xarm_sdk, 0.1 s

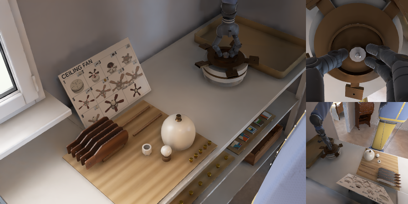R 805 -693 943, -3 -3 -100, -68 -74 4, 36, tips 0 -30 177, 15 28 178, -15 28 178. Base. Camera -21 677 1996, 53 -53 -66, -72 -69 -3
arm.set_servo_cartesian([804.6, -693.4, 943.0, 177.7, 0.1, -42.6])
arm.set_gripper_position(199)
arm.move_thumb(0.0, -30.0, 177.1)
arm.move_index(15.2, 27.9, 178.0)
arm.move_middle(-15.2, 28.2, 178.1)
base.move(0.0, 0.0, 0.0)

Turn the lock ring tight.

arm.set_servo_cartesian([803.4, -693.1, 942.8, 178.0, 0.0, -17.6])
arm.set_gripper_position(193)
arm.move_thumb(0.0, -28.4, 177.1)
arm.move_index(15.2, 27.3, 177.9)
arm.move_middle(-15.2, 27.8, 178.1)
